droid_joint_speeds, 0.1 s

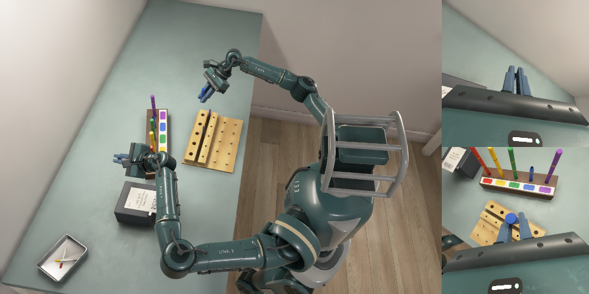R joints 96 27 -80 53 -66 74 -44, 653 -118 207, 23 60 -77, 93 -36 0, 15. L joints 105 52 -99 96 41 -62 -74, 661 319 231, 86 22 -46, 45 -74 49, 6. Torso joints 441. Base. Camera 17 675 1219, 33 -51 -80, -78 -62 7

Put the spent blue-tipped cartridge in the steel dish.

[0.00, -0.01, 0.00, -0.01, 0.00, 0.00, 0.00, 1.00, 0.07, 0.26, 0.05, -0.24, 0.40, -0.15, -0.07, 0.94, -0.001, 0.000, 0.000, 0.00]
